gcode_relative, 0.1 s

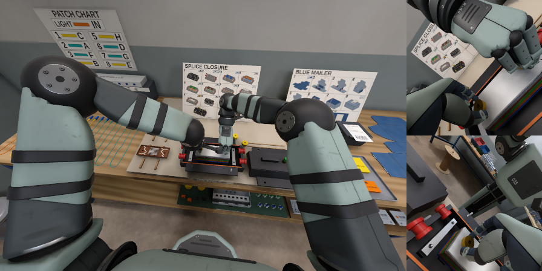R 480 -55 99, 0 0 -100, -100 1 0, 11, tips 12 22 105, 13 55 106, 5 36 60, -9 34 53. L 478 56 100, 0 0 -100, -100 -3 0, 11, tips 13 -24 105, 12 -59 105, 5 -37 62, -8 -34 55. Base. Head 6 49. Camera 132 8 583, 65 7 -75, 10 -99 0

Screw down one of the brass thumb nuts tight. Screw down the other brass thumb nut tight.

T1 G91 G1 X0.0 Y0.0 Z0.0 A0.0 B-0.2 C-9.3 S0.0
T1 M100 (index) 0.5 -1.3 -0.5
T1 M100 (middle) 0.1 0.0 -1.8
T2 G91 G1 X0.2 Y0.6 Z-0.3 A0.0 B0.0 C-9.4 S0.0
